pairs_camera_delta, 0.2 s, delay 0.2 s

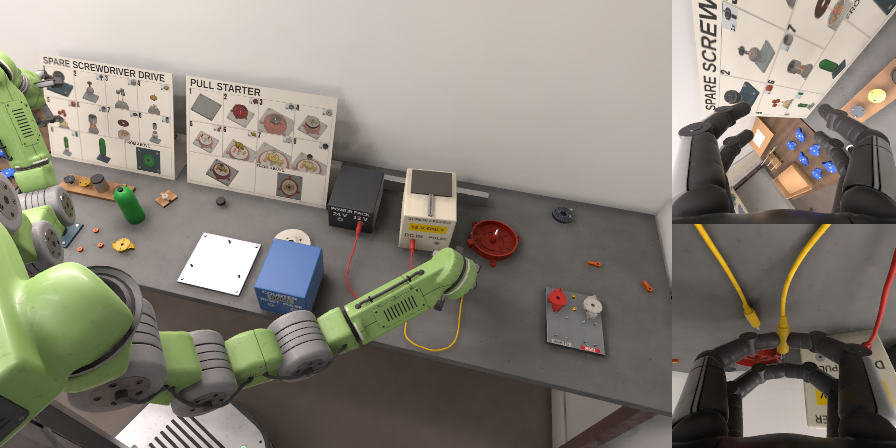R 280 104 1094, 27 5 96, -91 -32 27, 5, tips 19 -11 130, 18 10 130, -18 5 129, -18 -5 129. L -749 -316 1198, -14 1 99, 20 98 1, 75, tips 18 46 147, 18 -45 147, -18 -46 147, -18 45 147. Base. Camera 981, -2 -62 -79

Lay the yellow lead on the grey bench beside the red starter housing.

R: position x=+4 y=+12 z=+25 rotation rx=-1.6 ry=-1.5 rz=-0.4 grip=-5 thumb thumb_x=-1 thumb_y=+17 thumb_z=-13 index index_x=-1 index_y=-27 index_z=-22 middle middle_x=+0 middle_y=-24 middle_z=-19 ring ring_x=+0 ring_y=+24 ring_z=-19 | L: grip=+1 thumb thumb_x=+0 thumb_y=+0 thumb_z=+0 index index_x=+0 index_y=-1 index_z=+0 middle middle_x=+0 middle_y=-1 middle_z=+0 ring ring_x=+0 ring_y=+1 ring_z=+0 | base forward=+0 left=+0 turn_left=+0.0
